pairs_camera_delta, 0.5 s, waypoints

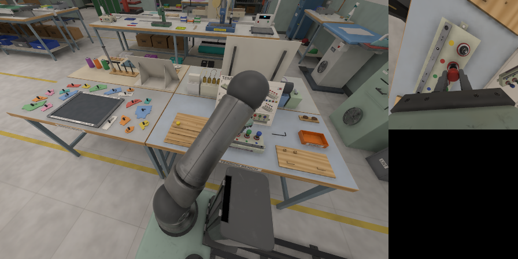R 284 -1 838, 0 64 77, -32 -73 60, 27. Base. Camera 735, 0 -64 -77

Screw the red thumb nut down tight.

position x=+0 y=+0 z=+1 rotation rx=-0.1 ry=+38.2 rz=+45.9 grip=-6 | base forward=-1 left=+0 turn_left=+0.0
